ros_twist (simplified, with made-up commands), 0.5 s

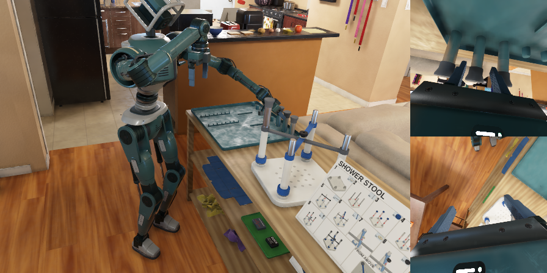R 376 -178 478, 0 0 -100, 0 100 0, 110. L 622 461 114, 50 49 -71, -69 72 2, 54. Base. Camera 945 -1335 909, -36 80 -48, 90 43 4

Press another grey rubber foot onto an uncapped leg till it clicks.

right_twist: {linear: {x: 0.000, y: 0.000, z: 0.000}, angular: {x: 0.00, y: 0.00, z: 0.00}}
right_gripper: {position: 0.110}
left_twist: {linear: {x: 0.049, y: 0.040, z: -0.068}, angular: {x: 0.00, y: -0.02, z: -0.01}}
left_gripper: {position: 0.054}
cmd_vel: {linear: {x: 0.000, y: 0.000}, angular: {z: 0.000}}
